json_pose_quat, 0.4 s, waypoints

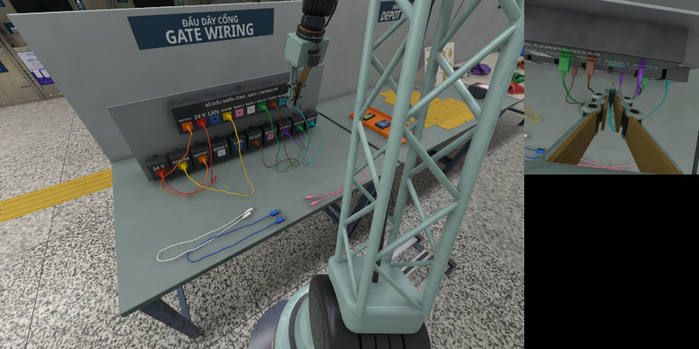R 702 -337 265, 19 2 -98, 2 -100 -1, 10. Base. Head -29 44. Camera 52 170 630, 62 -35 -70, -48 -88 0
{"arm": {"position": [0.702, -0.337, 0.265], "rotation": [0.007, -0.995, -0.010, -0.094], "gripper": 0.010}, "base": [0.000, 0.000, 0.000], "head": [-0.505, 0.776]}

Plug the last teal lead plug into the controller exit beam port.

{"arm": {"position": [0.723, -0.337, 0.254], "rotation": [0.002, -0.994, -0.008, -0.106], "gripper": 0.000}, "head": [-0.512, 0.774]}
